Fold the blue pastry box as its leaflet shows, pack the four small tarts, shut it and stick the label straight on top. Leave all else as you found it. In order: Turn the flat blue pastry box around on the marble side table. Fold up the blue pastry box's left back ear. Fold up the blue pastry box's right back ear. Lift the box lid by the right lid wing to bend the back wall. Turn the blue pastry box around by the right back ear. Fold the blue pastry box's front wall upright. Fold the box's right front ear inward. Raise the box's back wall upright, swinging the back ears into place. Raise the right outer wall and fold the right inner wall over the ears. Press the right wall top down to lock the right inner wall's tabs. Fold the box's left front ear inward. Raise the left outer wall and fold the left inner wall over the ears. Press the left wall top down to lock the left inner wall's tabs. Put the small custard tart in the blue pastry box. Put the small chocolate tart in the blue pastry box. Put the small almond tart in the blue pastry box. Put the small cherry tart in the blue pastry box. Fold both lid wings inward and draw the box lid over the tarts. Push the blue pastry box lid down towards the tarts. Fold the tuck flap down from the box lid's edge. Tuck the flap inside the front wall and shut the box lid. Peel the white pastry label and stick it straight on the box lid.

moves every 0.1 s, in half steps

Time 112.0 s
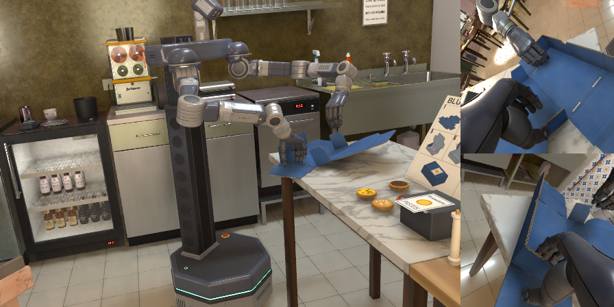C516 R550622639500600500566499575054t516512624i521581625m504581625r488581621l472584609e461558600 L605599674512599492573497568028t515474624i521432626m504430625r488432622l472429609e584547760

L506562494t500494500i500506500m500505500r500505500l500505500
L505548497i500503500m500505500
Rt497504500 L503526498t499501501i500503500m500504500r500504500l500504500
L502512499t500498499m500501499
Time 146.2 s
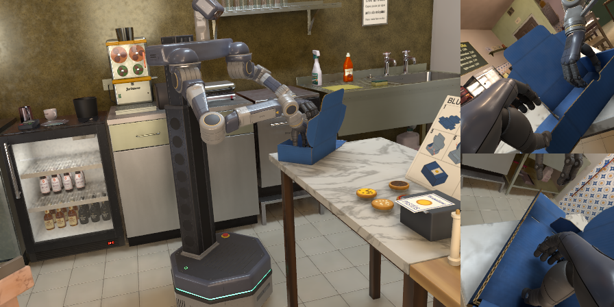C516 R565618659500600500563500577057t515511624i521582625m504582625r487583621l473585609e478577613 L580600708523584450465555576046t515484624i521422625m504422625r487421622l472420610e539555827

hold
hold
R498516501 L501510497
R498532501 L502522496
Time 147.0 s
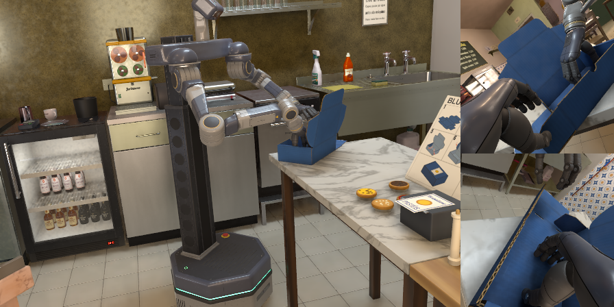C516 R565622659501600500563500577057t515510624i521582625m504582625r487583621l473585609e477579614 L581608707523583450466555576046t515484624i521422625m504422625r487421622l472420610e539561825

Ri500501500m500501500 L513514486500516500500
R496518498m499502501 L521504476500532500500
Ri500501501 L524500473500542500500
Rt501502500 L517498474500548500500
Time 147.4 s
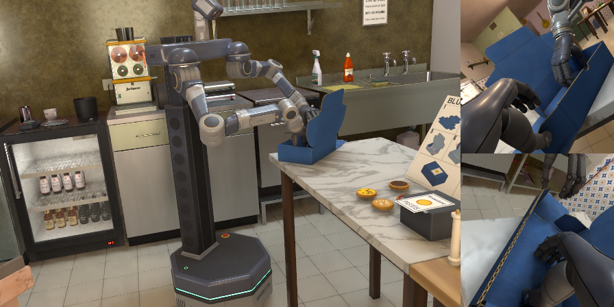C516 R565622659500600500563500577057t515510624i521582625m504582625r487583621l473585609e478579615 L585609702510583446486555582047t516485624i521422625m504422625r487421622l472420610e555549819

Ri500502501m500503501 L510496473500550500500
L505496472500548500500
L502496471500548500500
Ri499502500 L499498473502550499500t499498500
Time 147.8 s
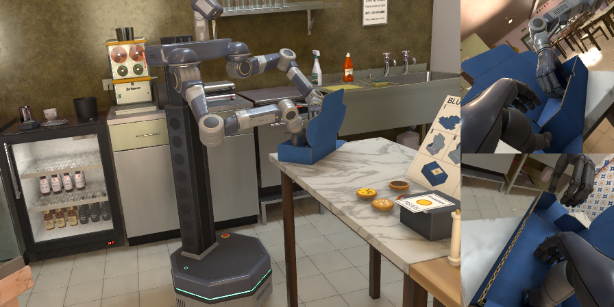C516 R565622659501600501563499577057t515510624i521582626m504582625r487583621l473585609e477580615 L585608697489584446518555582048t516486624i521422625m504422625r487421622l472420610e571536803

L494498473500550500500
Rt500502501m499503501 L490498471500548500500t498497501
L486500471500548500500
L483500470500550500500
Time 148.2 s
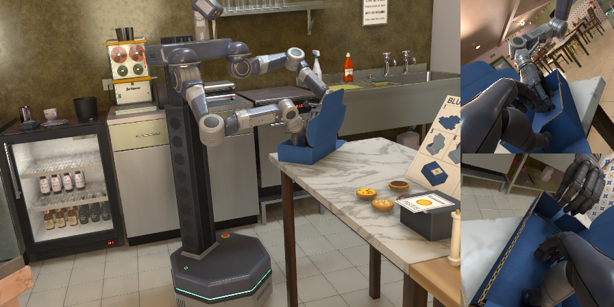C516 R565622659500600500563500577057t515510625i521582626m504582625r487583621l473585609e477580614 L582608691470584454547555569047t515485625i521422625m504422625r487421622l472420610e580535785

L476500470500550500500t499497500e523524420
R497520499i500502500e496510505 L468500468500548500500e516528424
Rt501502500e497504502 L457500474503548501500t499498499e510520425
Ri500503500m500504501 L450500480502546499500t499498499e506512430
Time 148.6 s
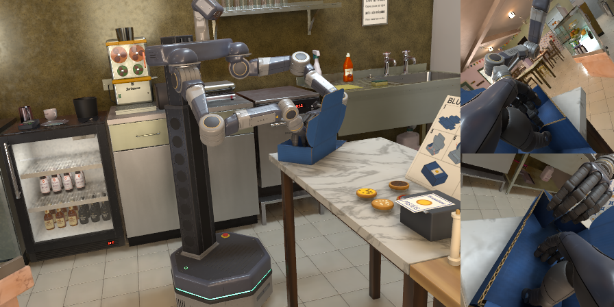C516 R565622659500600500563500577057t515510625i521582626m504582625r487583621l473585609e477579614 L574608686456584469569554548047t515484625i521422625m504422625r487421622l472420610e584539768

L444502491500540500500e502502446
L445500501500532500500
L464500505500520500500
Rt500502500 Lt501499500
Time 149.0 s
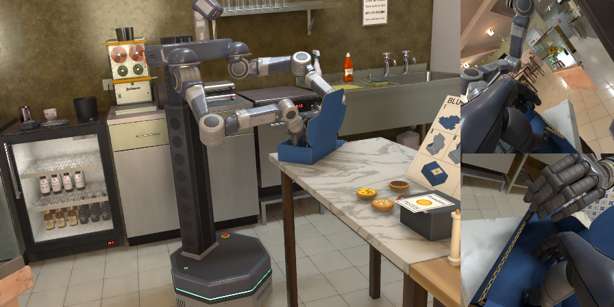C516 R565622659501600500563500577057t515511625i521583626m504583625r487583621l473585609e477579614 L565608686451584478578554533046t514484624i521422625m504422625r487421622l472420610e584539759

L518500499501490502500
L541498495499474503500
L557496502498460501500
L558494513500454500500
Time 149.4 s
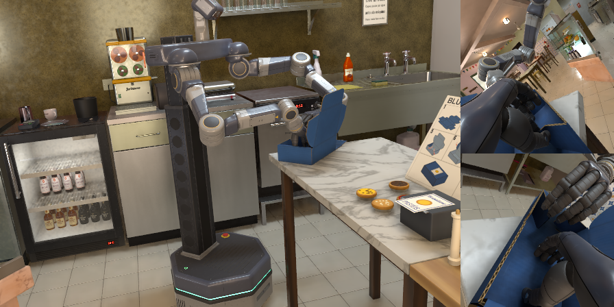C516 R565622659501600500563500577057t515511624i521583626m504583625r487583621l473585609e477579614 L574608686456584468568554549045t514483624i521422625m504422625r487421622l472420610e584540765

L550490522500452500500t501500500
L537486525499452498500t501501500
L527466526500458500500
Ri499501500 L516452523500468500500t500501500e480456562
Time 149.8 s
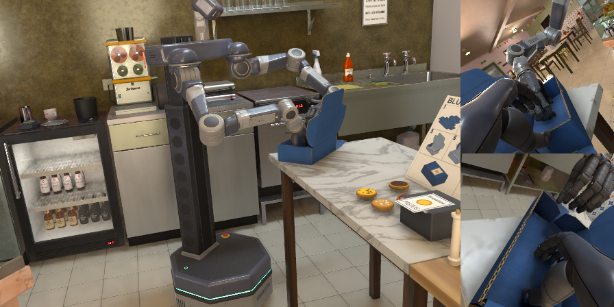C516 R565622659501600500563500577057t515511624i521583625m504583625r487583621l473585609e477579614 L582602691469584455548554569046t515484624i521422625m504422625r487421622l472420610e581535783

L506466515500482500500
hold
hold
L501500497
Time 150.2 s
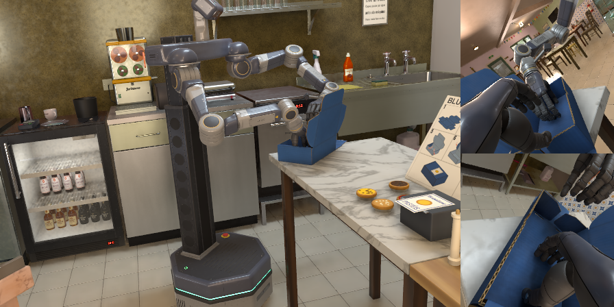C516 R565622659501600500563500577057t515511624i521583625m504583625r487583621l473585609e477579614 L583599692471584454545554571046t515484624i521422625m504422625r487421622l472420610e579531787

hold
Ri500501500
Rm500504501
L500498500
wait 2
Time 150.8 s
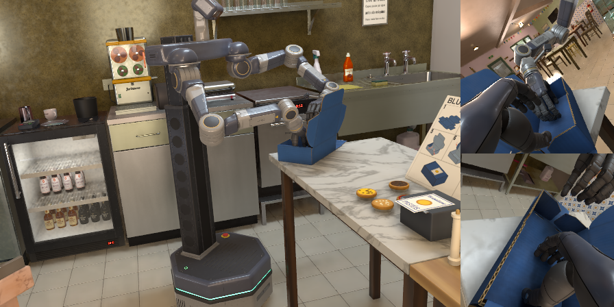C516 R565622659501600500563500577057t515511624i521583625m504583625r487583621l473585609e477579614 L583599692471584454545554571046t515484624i521422625m504422625r487421622l472420610e579531787

hold
L527498535502488499500
Rm500505501 L554498571502474499500r500501500
L563500582502468499500
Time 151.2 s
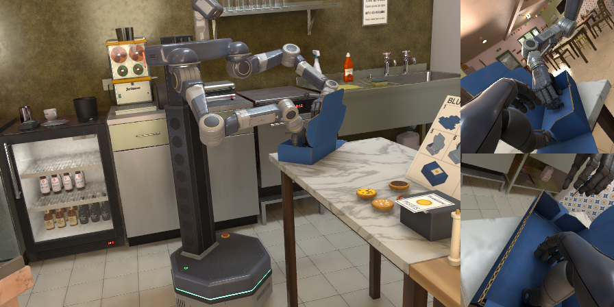C516 R565622659501600500563500577057t515511624i521583625m504583625r487583621l473585609e477579614 L591599701478585451536553577046t515484624i521422625m504422625r487422622l472420610e576530794

Ri501500500 L564510576503470498500t500497500i500503500m500503500r500503500l500502500
L566530564504472500500t500493499m500502500
L568550551503474501500t500497500m500503500r500503500e495532512
L569560544502474499500t500495500i500503500r500503500l500503500e499540505
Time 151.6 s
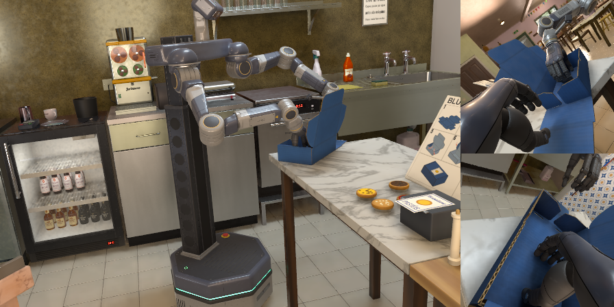C516 R565622659501600500564500577058t515511624i521583625m504583625r487583621l473585609e477579614 L606607715489586450519552584039t515480624i521425625m504425625r487425622l472422610e572533802

L563560542501476497500t501484497i500509499m500505499
L536560528487486501500t500497500i500502500m500501500
L508558507472496504500t500504500m500501500
L493554495470500503500t499509502
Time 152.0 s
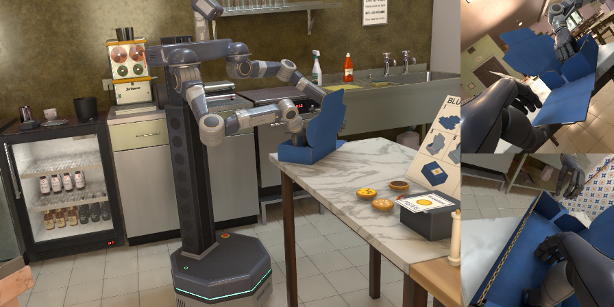C516 R565622659501600500564500577058t515510624i521583625m504583625r487583621l473585609e477579614 L613620719492578438510563577033t515476624i521428625m504428625r487426622l472424610e571549802

Rm499505501 L486548487474500503500
L479532475485500502500
Ri499500500 L474514466
Rt500503500 L482504476
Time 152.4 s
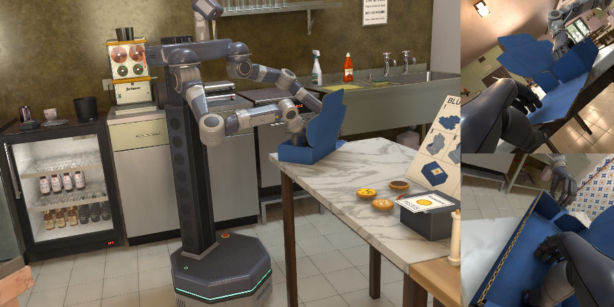C516 R565622659501600500563500577058t515510624i521583625m504583625r487583621l473585609e477579614 L608625714491571431510570571036t515479625i521428625m504428625r487426622l472424610e569561799

Rm499505501 L493500492
hold
Ri500499500 L500500500
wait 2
L494464494504504500500
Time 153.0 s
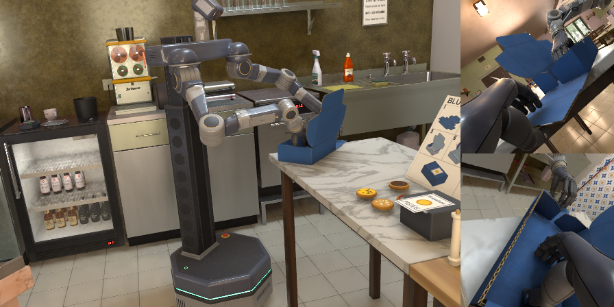C516 R565622659501600500563500577058t515510624i521583625m504583625r487583621l473585609e477579614 L608625713491572431510570571036t515479625i521428625m504428625r487426622l472424610e569561800

L490430487508510498500e513432511
L486418483506514499500e515426505
L482422476504516500500t500499499e516438496
Rm500505502 L476426470504516500500e514442492
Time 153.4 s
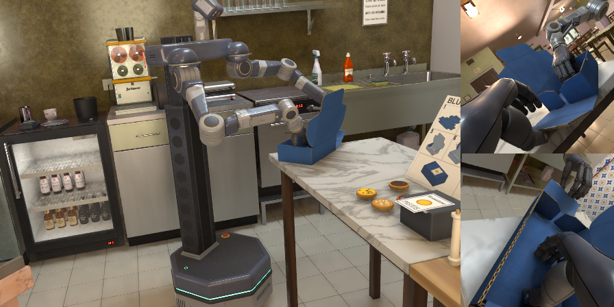C516 R565622659501600500563500577058t515510624i521583625m504583625r487583621l473585609e477579614 L605609710486575435517566573037t515480625i521428625m504428625r487427622l472424610e572546801

L471430461506516499500t501498499
Ri501499501 L464438454506516499500
L460446449506518499500
Rt500504501 L457456444507518496500t501497500
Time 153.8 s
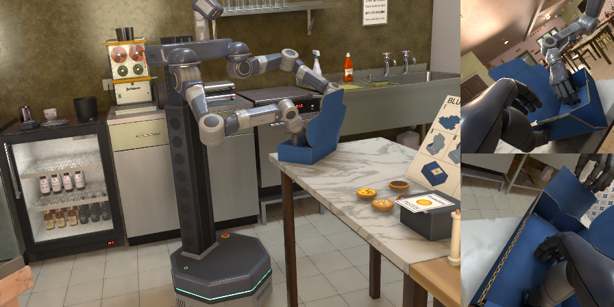C516 R565622659501600500563499577058t515510624i521583626m504583625r487583621l473585609e477579614 L597596701479578442527562573037t515480624i521428625m504428625r487427622l472424610e575535797

L460466449507516496500t500499500i500502500m500503500r500503500l500503500
Rt500504500 L491484492500506500500t501491499i500504500m500502500r500506500l500506500
Rm499505501 L530502540495494503500t501483496i500508498m500503499
Ri500499499 L552508572493492504500t501489498i500504499m500501499e489520525
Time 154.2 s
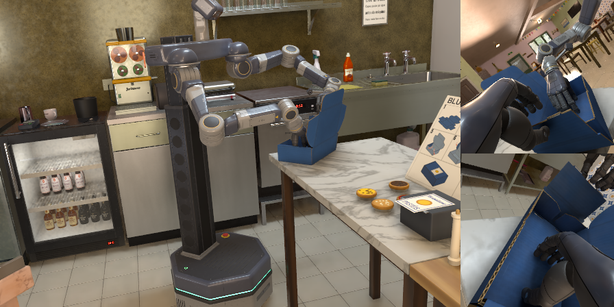C516 R565622659501600500563499577057t515511625i521583626m504583626r487583621l473585609e477579614 L596592699477579444531561573027t516473623i521432625m504430625r487432622l472430610e575532796

L556510578492498502500t500492499i500504500m500503500r500504500l500504500e495522512
L552528574492500502500t500496500i500502500m500503500
Rt500504500 L547548566493500504500t500495499i500504500m500504500r500503500l501503500
Ri500501500 L541564560493500504500t500494498i500505499m500504499r500503500l501503500
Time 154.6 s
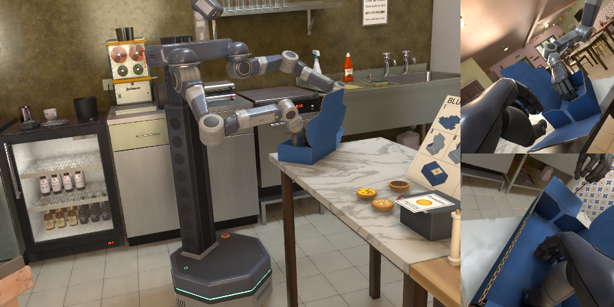C516 R565622659501600500563499577057t515511624i521582625m504583625r487583621l473585609e477579614 L607597715476575438529566569014t516464622i521437624m504434624r487435622l472433610e575540798

L534574552493500504500t499503502i500503501m500505501r500505500l500506500
L523582535493500504500t499505503i500500501m500508501r500505500l500506500
L512580521t499504503i500501501m500503501r500505500
L504550507498500501500t500499501i500503500m500504500
